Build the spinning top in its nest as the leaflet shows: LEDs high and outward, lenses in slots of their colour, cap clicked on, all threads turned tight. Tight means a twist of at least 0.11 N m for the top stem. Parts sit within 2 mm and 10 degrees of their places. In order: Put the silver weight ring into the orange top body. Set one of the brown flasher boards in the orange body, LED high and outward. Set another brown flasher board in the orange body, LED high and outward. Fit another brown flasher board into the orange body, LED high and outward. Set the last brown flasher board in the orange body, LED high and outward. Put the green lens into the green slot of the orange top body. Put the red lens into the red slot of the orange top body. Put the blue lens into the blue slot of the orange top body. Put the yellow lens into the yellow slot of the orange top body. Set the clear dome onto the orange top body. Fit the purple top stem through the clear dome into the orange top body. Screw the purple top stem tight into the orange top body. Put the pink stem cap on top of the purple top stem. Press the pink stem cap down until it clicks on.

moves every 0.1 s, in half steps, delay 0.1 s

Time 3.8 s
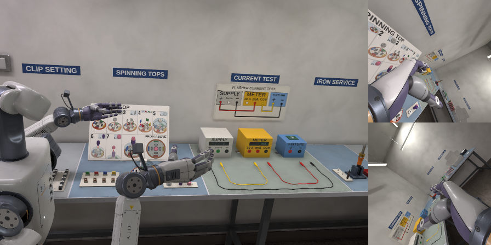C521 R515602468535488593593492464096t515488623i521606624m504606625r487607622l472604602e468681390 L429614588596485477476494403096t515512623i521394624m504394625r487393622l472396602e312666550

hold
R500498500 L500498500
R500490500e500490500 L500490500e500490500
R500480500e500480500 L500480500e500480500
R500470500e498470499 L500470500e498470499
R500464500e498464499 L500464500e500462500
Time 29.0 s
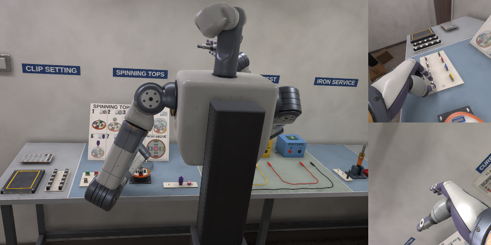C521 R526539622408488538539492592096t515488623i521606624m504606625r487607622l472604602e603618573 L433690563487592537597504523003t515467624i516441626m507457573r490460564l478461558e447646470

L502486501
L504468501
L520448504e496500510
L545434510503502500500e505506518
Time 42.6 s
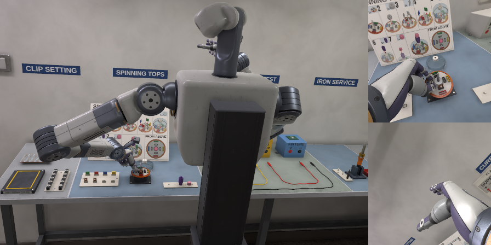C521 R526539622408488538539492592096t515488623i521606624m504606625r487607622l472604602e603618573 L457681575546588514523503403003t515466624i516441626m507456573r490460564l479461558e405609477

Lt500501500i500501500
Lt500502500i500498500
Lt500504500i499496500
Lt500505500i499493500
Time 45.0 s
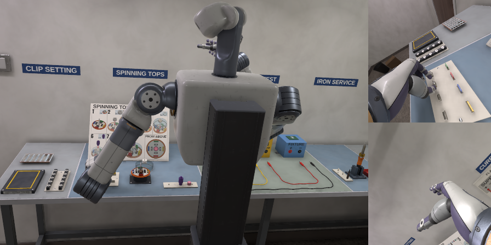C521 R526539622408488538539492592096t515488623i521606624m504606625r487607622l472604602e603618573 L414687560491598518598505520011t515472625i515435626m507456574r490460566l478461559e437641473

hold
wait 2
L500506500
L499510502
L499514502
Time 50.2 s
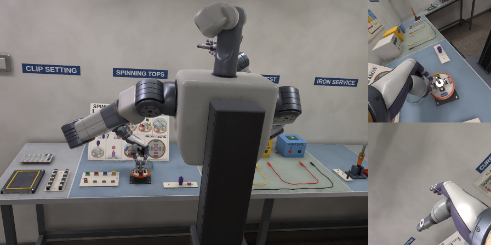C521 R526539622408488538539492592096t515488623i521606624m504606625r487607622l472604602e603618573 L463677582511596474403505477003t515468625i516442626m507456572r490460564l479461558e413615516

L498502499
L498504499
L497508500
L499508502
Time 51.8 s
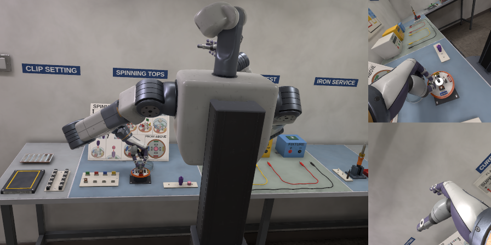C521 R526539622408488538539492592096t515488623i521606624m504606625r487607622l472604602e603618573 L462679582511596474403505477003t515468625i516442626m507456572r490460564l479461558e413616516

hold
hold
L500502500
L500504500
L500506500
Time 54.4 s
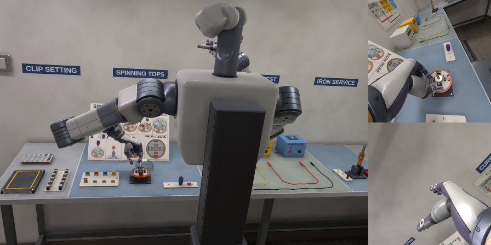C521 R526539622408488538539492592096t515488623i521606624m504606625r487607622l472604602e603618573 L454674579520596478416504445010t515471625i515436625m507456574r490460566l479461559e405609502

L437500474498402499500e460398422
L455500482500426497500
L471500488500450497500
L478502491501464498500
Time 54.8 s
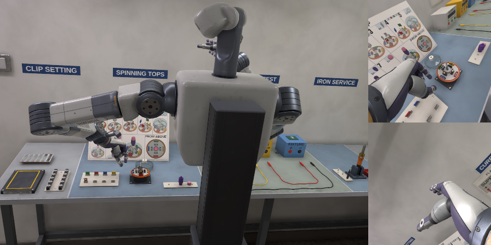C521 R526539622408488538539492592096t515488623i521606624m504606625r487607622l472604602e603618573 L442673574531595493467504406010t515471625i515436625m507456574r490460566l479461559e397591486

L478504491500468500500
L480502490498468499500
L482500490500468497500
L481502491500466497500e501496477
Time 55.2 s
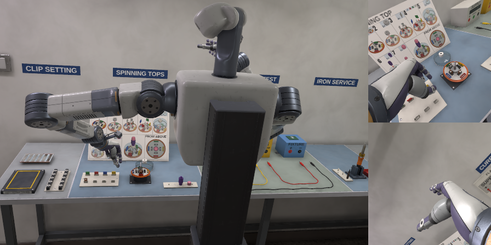C521 R526539622408488538539492592096t515488623i521606624m504606625r487607622l472604602e603618573 L438674572532595501491504401010t515471625i515436625m507456574r490460566l479461559e395584484

L481502491500464497500
L480504490500462500500
L478502491501464498500e511528457
L477504490501464498500e517538451
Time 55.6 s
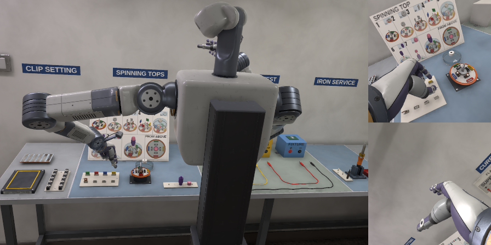C521 R526539622408488538539492592096t515488623i521606624m504606625r487607622l472604602e603618573 L434674570532594509515504401010t515471625i515436625m507456574r490460566l479461559e396584478

L475504489500460500500
L464506484501438498500
L450508475501414498500
L440512468503400497500e605644414
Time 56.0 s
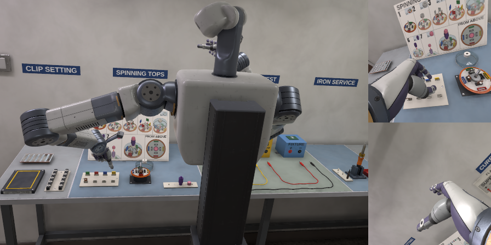C521 R526539622408488538539492592096t515488623i521606624m504606625r487607622l472604602e603618573 L428675568529594520546505411010t515471625i515436625m507456574r490460566l479461559e402595466

L441514470503396497500e612638452
L443518474503396497500e611628489
L445522478503398500500e606618519
L445532478503406500500e593602539
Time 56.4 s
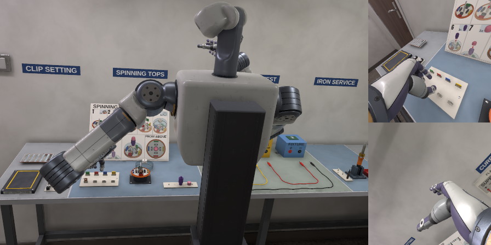C521 R526539622408488538539492592096t515488623i521606624m504606625r487607622l472604602e603618573 L413678562507592537596504474010t515471625i515436625m507456574r490460566l479461559e429629455

L451538481503422500500e574578549
L468540488500450500500e548546537
L487536497e520520520
L497522500
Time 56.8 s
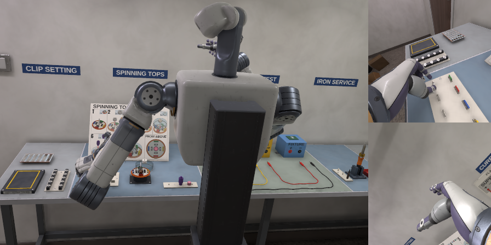C521 R526539622408488538539492592096t515488623i521606624m504606625r487607622l472604602e603618573 L404685558489592537598504520010t515471625i515436625m507456574r490460566l479461559e439639461

L500508503500500500500
L500500503
hold
hold
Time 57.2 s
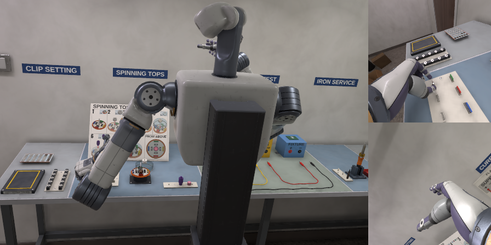C521 R526539622408488538539492592096t515488623i521606624m504606625r487607622l472604602e603618573 L404687558488592537598504521010t515471625i515436625m507456574r490460566l479461559e440640462

L500506500
L500512500
L502514501
L500512503
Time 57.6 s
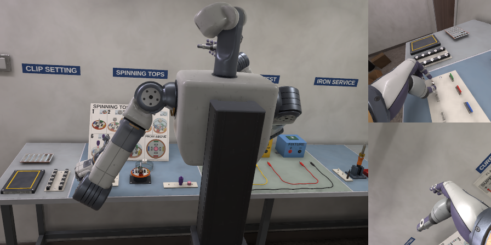C521 R526539622408488538539492592096t515488623i521606624m504606625r487607622l472604602e603618573 L404689558489592537598504521010t515471625i515436625m507456574r490460566l479461559e440640462

hold
hold
hold
Lt500495500i500504500
hold
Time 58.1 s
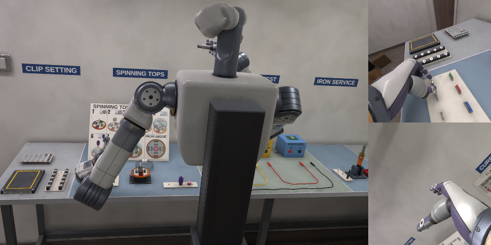C521 R526539622408488538539492592096t515488623i521606624m504606625r487607622l472604602e603618573 L404690558489592537598504521010t515471625i515436625m507456574r490460566l479461559e440640462

Lt500495500i500504500
Lt500495500i500504500
Lt500497500i500504500
Lt500498499i500501499
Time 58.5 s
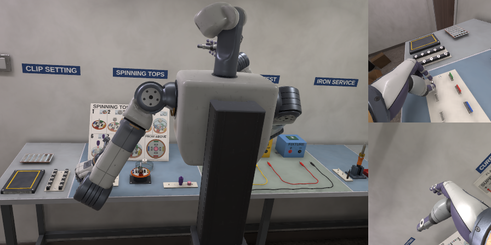C521 R526539622408488538539492592096t515488623i521606624m504606625r487607622l472604602e603618573 L404690558489592537598504521003t515466625i515440626m507456574r490460566l479461559e440640462

Li500501499m499500499r500500499
Ll500500499
hold
hold
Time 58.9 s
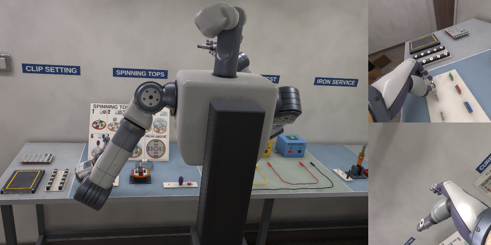C521 R526539622408488538539492592096t515488623i521606624m504606625r487607622l472604602e603618573 L404690558489592537598504521003t515466624i516440625m506456573r490460565l479461559e440640462

L500486500
L503472500502504501500
L513456503502520501500
L526448507500542500500e452454463
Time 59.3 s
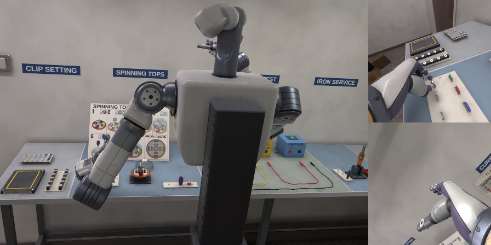C521 R526539622408488538539492592096t515488623i521606624m504606625r487607622l472604602e603618573 L404686558489592538598504518003t515466624i516440625m506456573r490460565l479461558e440640462

L536446510500568500500e426422448
L542452513501588498500e407390445
L542460516501598498500e395366461
L541466517501602498500e389350490
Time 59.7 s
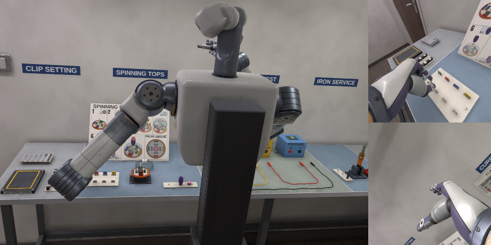C521 R526539622408488538539492592096t515488623i521606624m504606625r487607622l472604602e603618573 L413676561509592539595504468003t515466624i516440625m506456573r490460565l479461558e427625452

L541470517501602498500e386332527
L538472517503596497500
L529480515503572497500
L519488509501544498500
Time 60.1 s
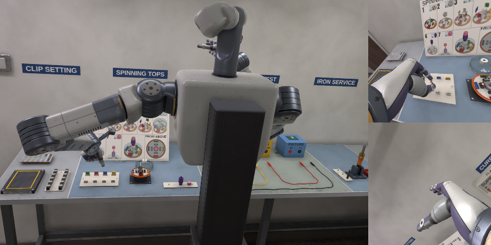C521 R526539622408488538539492592096t515488623i521606624m504606625r487607622l472604602e603618573 L422669564534591523549504413003t515466624i516440625m506456573r490460565l479461558e401587460

L512494505500528500500e478454537
L510494504500524500500e484464534
L509494505500524497500e490480526
L509496505500524497500e494488516
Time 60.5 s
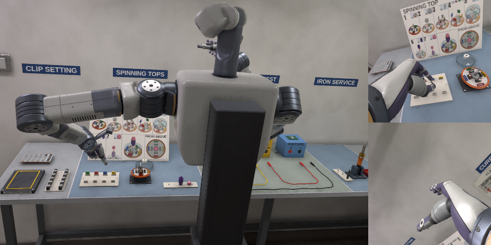C521 R526539622408488538539492592096t515488623i521606624m504606625r487607622l472604602e603618573 L425668564537591517533504406003t515466624i516440625m506456573r490460565l479461558e398580466

L509494505500524500500e495492514
L510494504500524500500e495494517
L510494504500526500500e495494517
L512494505500528500500e498506514
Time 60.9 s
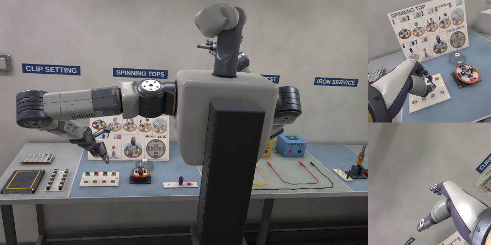C521 R526539622408488538539492592096t515488623i521606624m504606625r487607622l472604602e603618573 L426667565540591510517504402003t515466624i516440625m506456573r490460565l479461558e397578469

L513494506500530500500
L515494508501532498500
L516494506501532498500
L514494505501532498500
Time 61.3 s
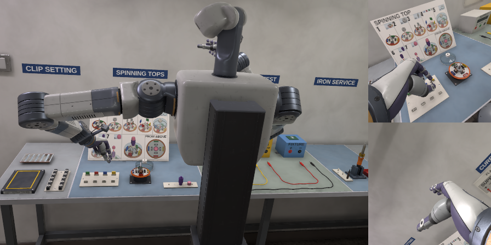C521 R526539622408488538539492592096t515488623i521606624m504606625r487607622l472604602e603618573 L429666566542591502496504400003t515466624i516440625m506456573r490460565l479461558e397580472

L514494505500532500500
L516492506500534500500
L516492509500538500500
L519492509500540500500
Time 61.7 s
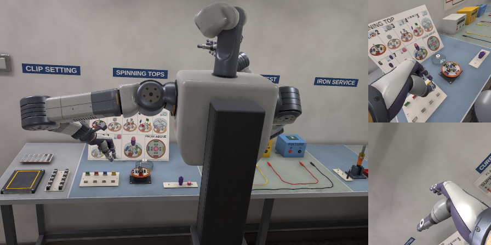C521 R526539622408488538539492592096t515488623i521606624m504606625r487607622l472604602e603618573 L432665567541591492472504404003t515466624i516440625m506456573r490460565l479461558e396584476

L519492509500540500500
L520492510498544499500
L526492512498556499500
L535490515498572499500
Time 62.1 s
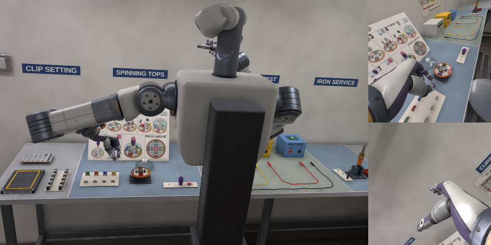C521 R526539622408488538539492592096t515488623i521606624m504606625r487607622l472604602e603618573 L436663568537590479444504417003t515466624i516440625m506456573r490460565l479461558e399596481

L542488516500584500500
L546488517500594500500
L549490517497600500500
L552490516497602500500e555530634
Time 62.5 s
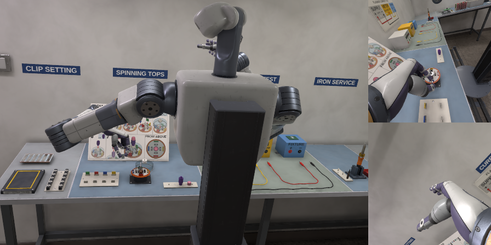C521 R526539622408489538539492592096t515488623i521606624m504606625r487607622l472604602e603618573 L444661570519590462407504465003t515466624i516440625m506456573r490460565l479461558e406611500

L553492515497602500500e547496629
L555496513499602502500e538466624
L553500512499600502500e537448618
L553506509499602502500e544442613
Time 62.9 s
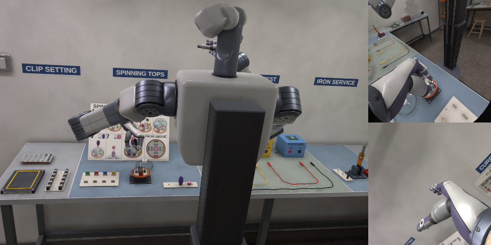C521 R526539622408488538539492592096t515488623i521606624m504606625r487607622l472604602e603618573 L454660573487590458407504536003t515466624i516440625m506456573r490460565l479461558e415612526

L554514508499600502500e555442607
L556524506499600502500e566442601
L550544507499588502500e574452589
L541568504499566502500e575472569
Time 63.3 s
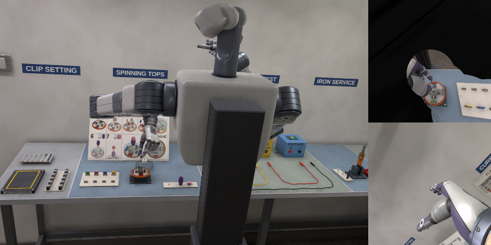C521 R526539622408488538539492592096t515488623i521606624m504606625r487607622l472604602e603618573 L464664576462589476453504588003t515466624i516440625m506456573r490460565l479461558e426600549

L527572503499540502500e562494544
L511556502500518500500e537508519
L503532500
hold
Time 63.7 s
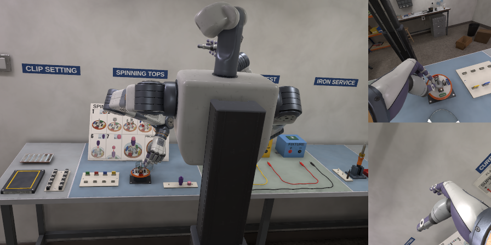C521 R527539622408488538539492592096t515488623i521606624m504606625r487607622l472604602e603618573 L469676577456589486477504597003t515466624i516440625m506456573r490460565l479461558e438597559

L498502499
hold
hold
hold
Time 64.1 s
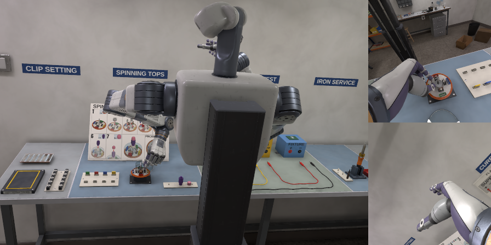C521 R526539622408488538539492592096t515488623i521606624m504606625r487607622l472604602e603618573 L469677577456589486476504597003t515466624i516440625m506456573r490460565l479461558e439598559

hold
L500504500
L500506503
L500508503
hold
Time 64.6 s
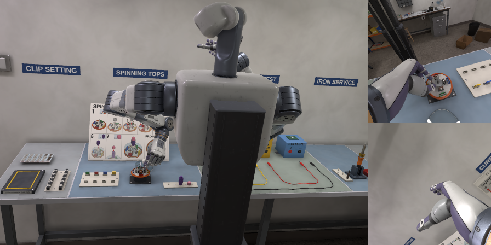C521 R526539622408488538539492592096t515488623i521606624m504606625r487607622l472604602e603618573 L469678577456589486476504597003t515466624i516440625m506456573r490460565l479461558e439599559

L500504500
hold
L501502498
hold
hold
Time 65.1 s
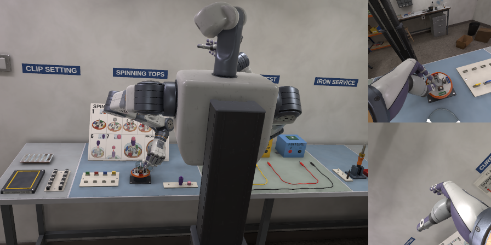C521 R526539622408488538539492592096t515488623i521606624m504606625r487607622l472604602e603618573 L469679577456589486476504597003t515466624i516440625m506456573r490460565l479461558e440599559

hold
L500502500
L500504500
L500506500
hold
L500504500
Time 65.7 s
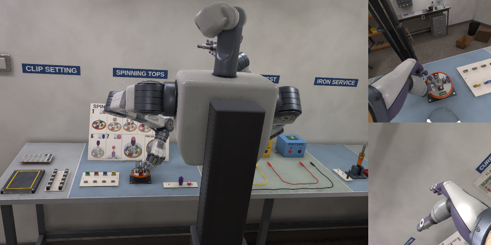C521 R526539622408488538539492592096t515488623i521606624m504606625r487607622l472604602e603618573 L469679577456589486476504597003t515466624i516440625m506456573r490460565l479461558e440600559

hold
hold
hold
hold
L502502501
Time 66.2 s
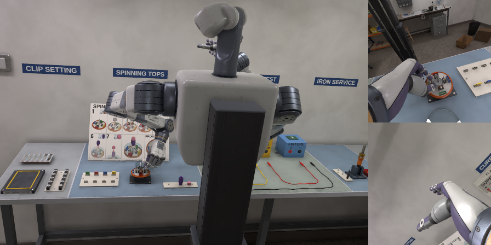C521 R526539622408488538539492592096t515488623i521606624m504606625r487607622l472604602e603618573 L469680577456589486476504597003t515466624i516440625m506456573r490460565l479461558e440600559

L502506501
L500508500
hold
L500502500
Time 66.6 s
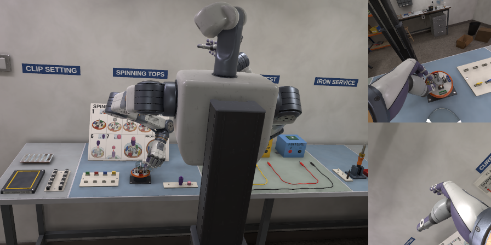C521 R526539622408488538539492592096t515488623i521606624m504606625r487607622l472604602e603618573 L469681577456589486476504597003t515466624i516440625m506456573r490460565l479461558e441600559

hold
hold
hold
Lt500499500i500501500
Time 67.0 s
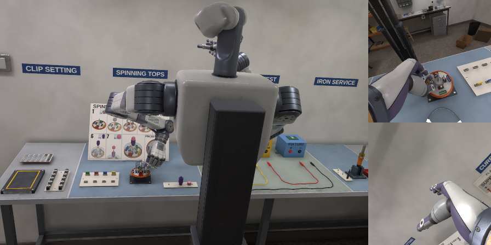C521 R526539622408488538539492592096t515488623i521606624m504606625r487607622l472604602e603618573 L469681578456589486476504597003t515466624i516440625m506456573r490460565l479461558e441601559

Lt499500500i500501500
Lt500502500i500498500
Lt500504500i499495500
Lt500505500
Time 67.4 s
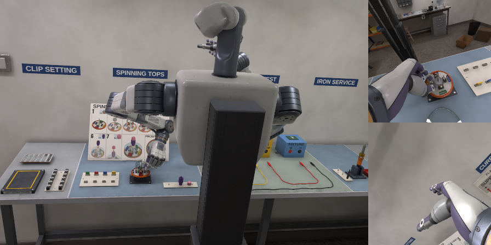C521 R526539622408488538539492592096t515488623i521606624m504606625r487607622l472604602e603618573 L469681578456589486476504597005t514468624i516439625m506456573r490460565l479461558e441601559

hold
Li500498500m500500501r500500501l500500501
Lt501501500
hold
Li500499500
L500490500
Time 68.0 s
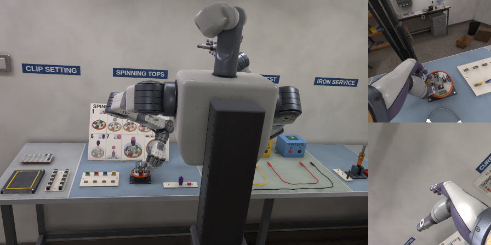C521 R526539622408488538539492592096t515488623i521606624m504606625r487607622l472604602e603618573 L469681578456589486476504597012t515472624i515435625m506456574r490460566l478461559e441601559

L500474500
L484454500501492496500
L456438499503478487500
L418442497508458475500e391456436
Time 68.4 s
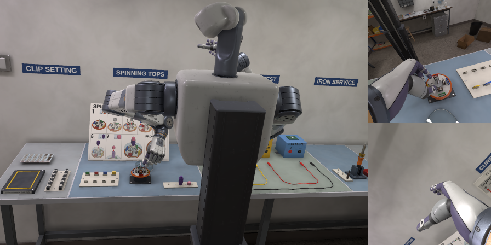C521 R527539622408488538539492592096t515488623i521606624m504606625r487607622l472604602e603618573 L467675577459590485473503596012t515472624i515435625m506456574r490460566l478461559e438598558

L386460496517434462500e367460397
L371482493526418456500e368470368
L365496490533412457500e384478350
L367508487539412462500e408484344
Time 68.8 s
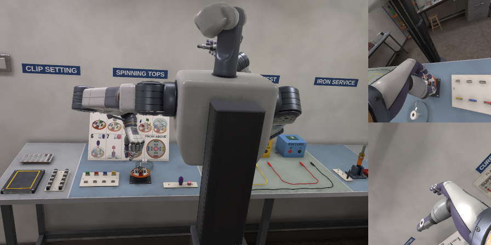C521 R526539622408489538539492592096t515488623i521606624m504606625r487607622l472604602e603618573 L446668576492599487432504573012t515472625i515435625m506456574r490460566l478461559e413590539

L373518487545414470500e431482346
L374530485550414477500e450478354
L377542485553414485500e466476369
L386556488548422491500
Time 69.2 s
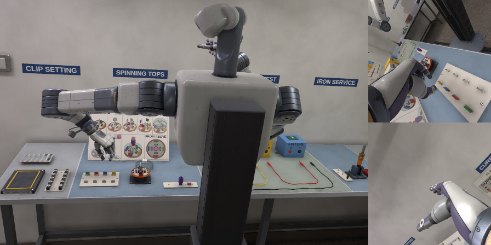C521 R526539622408488538539492592096t515488623i521606624m504606625r487607622l472604602e603618573 L420672575510597521403506522012t515472625i515435625m506456574r490460566l478461559e398586508

L403568489538438499500
L434570493524460503500
L469558496511482502500e507536495
L494540500e508534499
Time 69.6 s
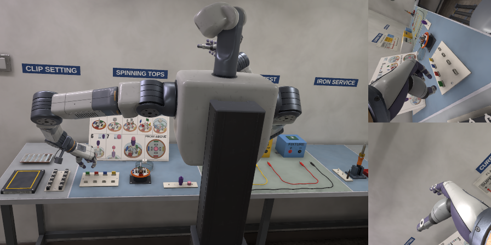C521 R526539622408489538539492592096t515488623i521606624m504606625r487607622l472604602e603618573 L402685574498589545401506484012t515472625i515435625m506456574r490460566l478461559e396588495

L501520498
hold
hold
hold
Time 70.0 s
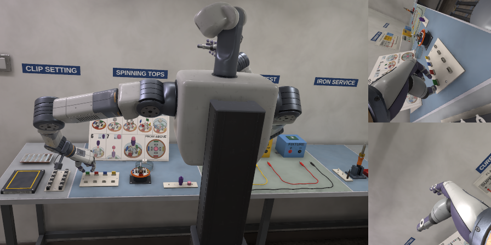C521 R526539622408488538539492592096t515488623i521606624m504606625r487607622l472604602e603618573 L402687574498589546401506484012t515472625i515435625m506456574r490460566l478461559e397591495

hold
L500506500
L500510500
L500512500
L498512499e504514498
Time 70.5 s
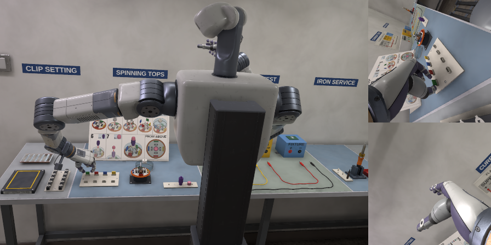C521 R526539622408488538539492592096t515488623i521606624m504606625r487607622l472604602e603618573 L402688574498589546401506484012t515472625i515435625m506456574r490460566l478461559e397591495

hold
hold
hold
Lt500494500i500504500
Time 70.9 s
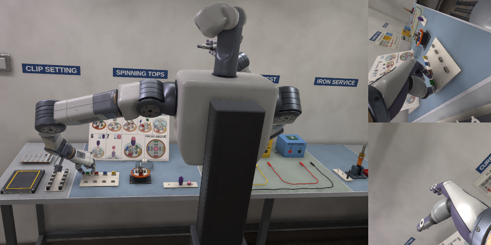C521 R526539622408488538539492592096t515488623i521606624m504606625r487607622l472604602e603618573 L401690574498589546401506484012t515472625i515435625m506456574r490460566l478461559e398593495

hold
Lt500495500i500504500
Lt500499500i500501500
Lt500498499i500502499m500500499
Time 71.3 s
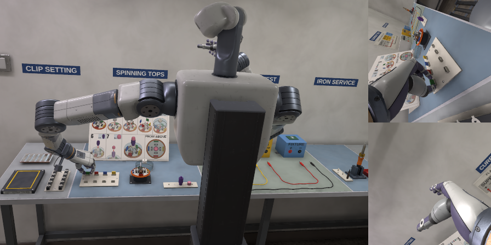C521 R526539622408488538539492592096t515488623i521606624m504606625r487607622l472604602e603618573 L401690574498589546401506484006t515468625i515437626m506456574r490460566l478461559e398593495

Lm500500498r500500499l501500499
Lt500496499i500503499r500500498
Ll500500498
hold
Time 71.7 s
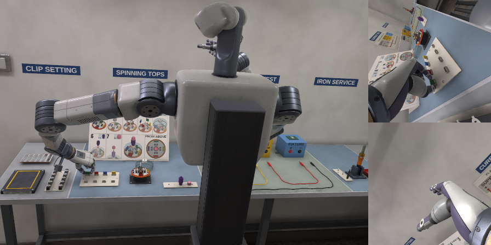C521 R526539622408488538539492592096t515488623i521606624m504606625r487607622l472604602e603618573 L401690574498589546401506484006t515468624i515438625m506456572r490460564l479461558e398593495

L500498500m500501499
L500486500
L504472501e496488483
L526456504e493478475
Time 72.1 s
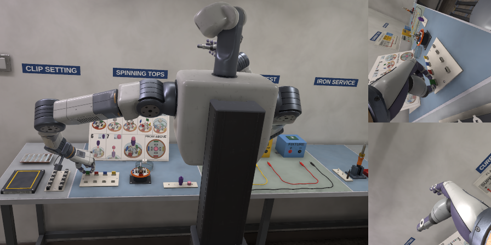C521 R526539622408488538539492592096t515488623i521606624m504606625r487607622l472604602e603618573 L401688574498589546401506484006t515468625i515438625m506457572r490460564l478461557e397593494

L554448508e491468474
L589446514501498498500
L615456518
L630466521500498497500
